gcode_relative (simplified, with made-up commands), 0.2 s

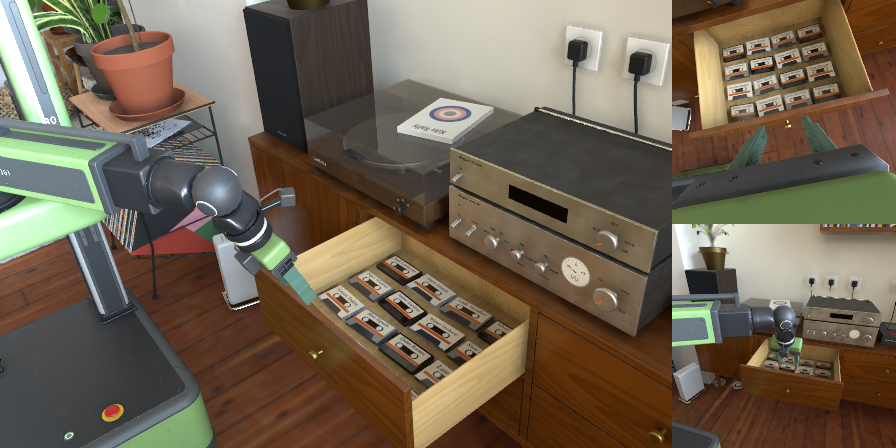R 557 381 254, -1 40 -92, 100 2 0, 60. Camera 1337 -6 920, -72 44 -53, 58 81 -10

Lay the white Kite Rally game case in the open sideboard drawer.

G91 G1 X-0.1 Y-0.2 Z8.2 A-0.5 B0.0 C0.0 S60.4
